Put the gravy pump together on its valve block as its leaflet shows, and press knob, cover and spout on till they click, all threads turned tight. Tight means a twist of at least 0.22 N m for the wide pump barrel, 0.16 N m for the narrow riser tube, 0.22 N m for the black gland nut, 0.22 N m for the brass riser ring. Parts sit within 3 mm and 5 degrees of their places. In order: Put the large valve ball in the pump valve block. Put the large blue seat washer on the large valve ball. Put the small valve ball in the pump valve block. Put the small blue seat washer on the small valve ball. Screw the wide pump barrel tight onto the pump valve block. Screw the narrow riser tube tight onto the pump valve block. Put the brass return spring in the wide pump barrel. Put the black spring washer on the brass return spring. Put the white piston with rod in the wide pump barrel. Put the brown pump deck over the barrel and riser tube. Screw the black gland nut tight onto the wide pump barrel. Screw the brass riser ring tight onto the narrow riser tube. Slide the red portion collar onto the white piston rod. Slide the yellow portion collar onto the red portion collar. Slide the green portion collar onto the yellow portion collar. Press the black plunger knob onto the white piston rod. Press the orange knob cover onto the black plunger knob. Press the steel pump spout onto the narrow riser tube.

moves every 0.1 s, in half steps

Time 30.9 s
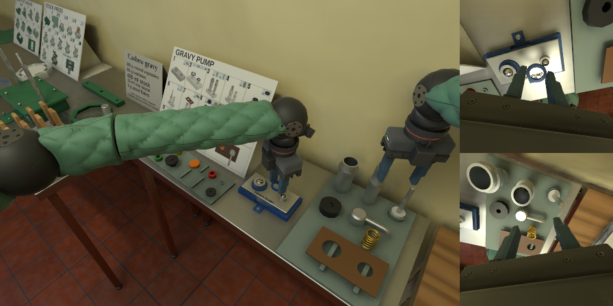C542 R589623361500600500599500483058e577526240 L527645376500600500538500407034e404583339

L517498486
L502498493
L496498499500500500500
L498496499
L499498496
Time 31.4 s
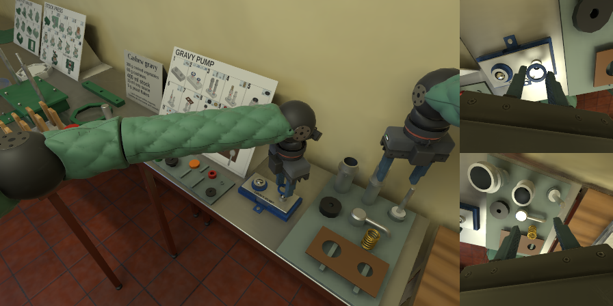C542 R588623361500600500599500483058e578525240 L530645374500600500538500407034e407583337

L497506497
L498512499
L498516499
L498518499
L498518499
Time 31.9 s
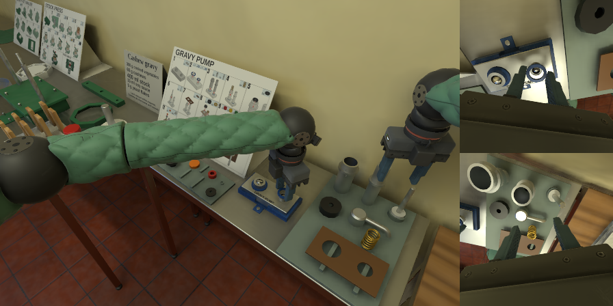C542 R588623361500600500599500483058e578525240 L530649374500600500538500407034e407585337

L498516499
L497516497
L497514497
L498506499
hold
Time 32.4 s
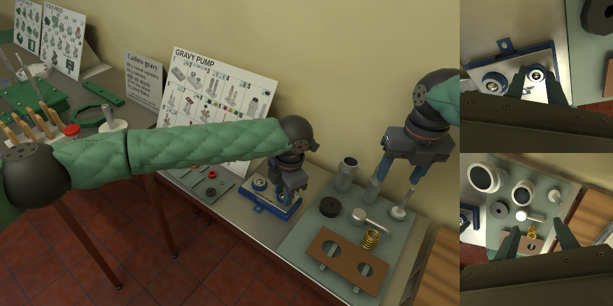C542 R588623361500600500599500483058e578525240 L530654374500600500538500407034e407588336

L497496497
hold
L498496499500500500510
hold
hold
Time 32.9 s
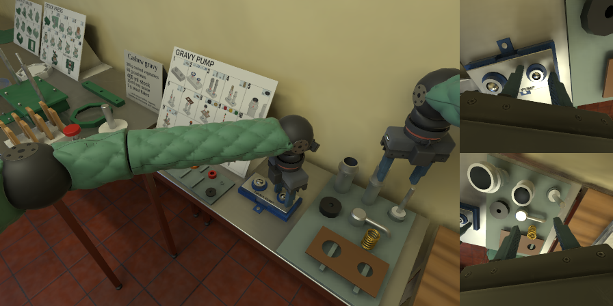C542 R588623361500600500599500483058e578525240 L530654374500600500538500407044e408588336

hold
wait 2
R493484506500508500500 L495478497
R486474518500520500500 L488458501
R469474542500542500500 L458448514e482478512
R453480569500560500500 L424452527500502500500e447482529
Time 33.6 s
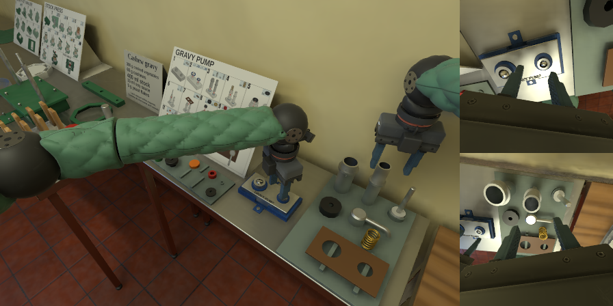C542 R585619366500600500594500466058e574521246 L526647375500600500538500408044e403584340

R444486582500558498500 L402468538e432496535
R446490581500548500500 L391488541e420502536
R461494559500528500500 L391500541
R476494537 L392502539498502500500
R489492515 L392504539
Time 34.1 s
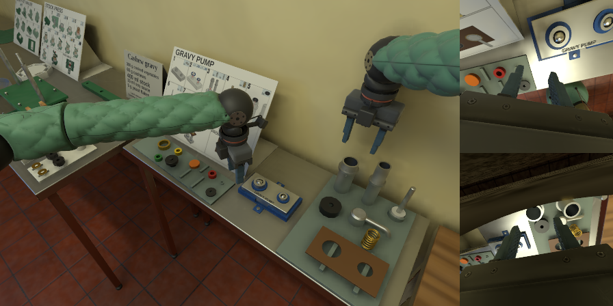C542 R574618385500600499576499435058e563518264 L495644388501600500536500407044e375583351

R496496501 L392506539500502502500e422512517
L390506539e423508515
L391504541500502500500e420508511
L393508540e426516508
L402504538e435512503
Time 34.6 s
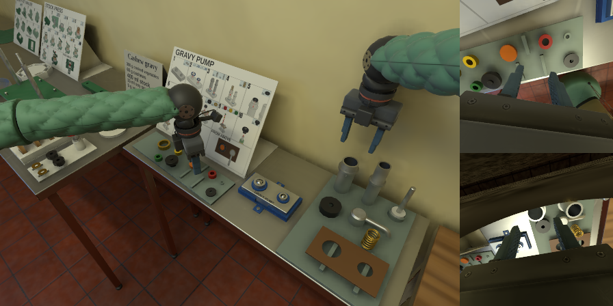C542 R574618386500600500577500436058e563518265 L469647398500600501535500406044e348584355

L424502527e457508502
L448500517
L475500506
L492496502500502500500
L498496499
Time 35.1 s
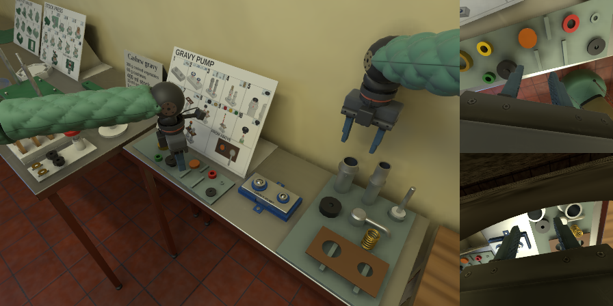C542 R574618385500600500577500436058e563518265 L457647403500600500534500406044e339584356

hold
R496496499500500500496
R496510501
R497526503
R496540501
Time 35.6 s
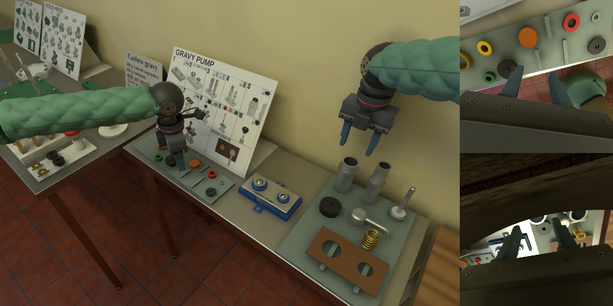C542 R573622386500600500577500436054e563520266 L457647403500600500534500406044e338584356

R498546499
R500546498
R498542499
R497536497
R497528497
